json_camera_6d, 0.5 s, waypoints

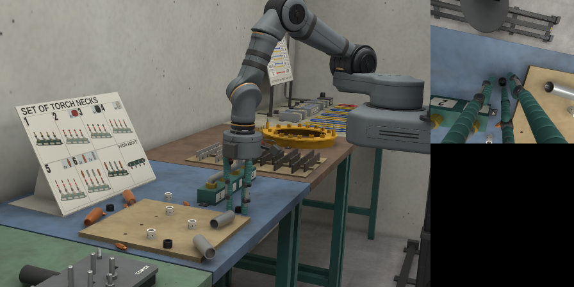R 63 165 1500, -3 98 21, 49 20 -85, 36. Base. Camera 475, 3 -98 -21
{"arm": {"position": [0.063, 0.165, 1.500], "rotation": [0.872, -0.074, 0.484, 0.488, 0.197, -0.850], "gripper": 0.036}, "base": [0.000, 0.000, 0.000]}

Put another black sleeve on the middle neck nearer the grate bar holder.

{"arm": {"position": [0.063, 0.165, 1.500], "rotation": [0.872, -0.072, 0.484, 0.489, 0.197, -0.850], "gripper": 0.015}, "base": [0.000, 0.000, 0.000]}
